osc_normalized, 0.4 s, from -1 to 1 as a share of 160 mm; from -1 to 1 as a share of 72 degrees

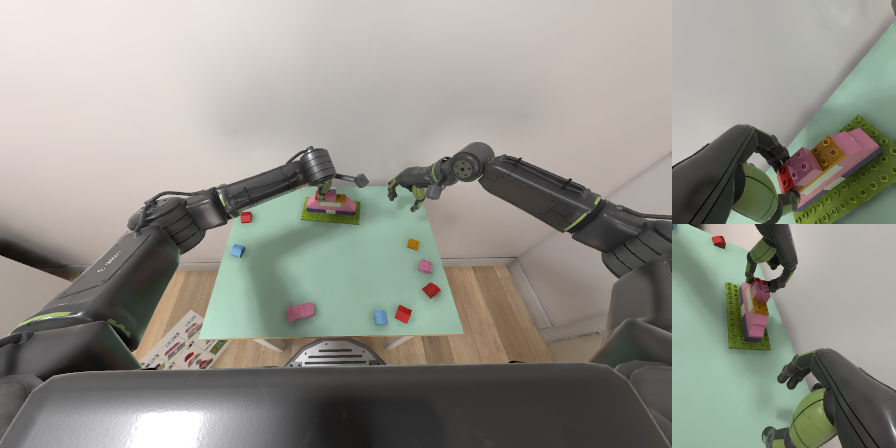R 523 -208 842, 0 -2 -100, 71 70 -2, 54, tips 15 12 125, 24 81 125, 6 81 125, -10 40 66, -21 40 59. L 567 33 835, 3 17 -98, -99 15 0, 26, tips 14 -27 124, 23 -68 125, 6 -68 125, -10 -43 56, -22 -42 51. Base. Head -1 55. Camera 96 -3 1346, 57 -1 -82, -2 -100 0

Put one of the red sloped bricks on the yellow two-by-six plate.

[0.000, 0.000, 0.000, 0.000, 0.000, 0.000, -0.14, 0.000, 0.000, 0.000, 0.000, 0.000, 0.000, 0.000, 0.000, 0.000, 0.000, 0.000, 0.000, 0.000, 0.000, 0.000, -0.006, 0.003, 0.007, 0.000, 0.000, 0.000, 0.77, 0.000, 0.000, 0.000, 0.000, 0.000, 0.000, 0.000, 0.000, 0.000, 0.000, 0.000, 0.000, 0.000, 0.000, 0.000, 0.000, 0.000, 0.000, 0.000, 0.000]
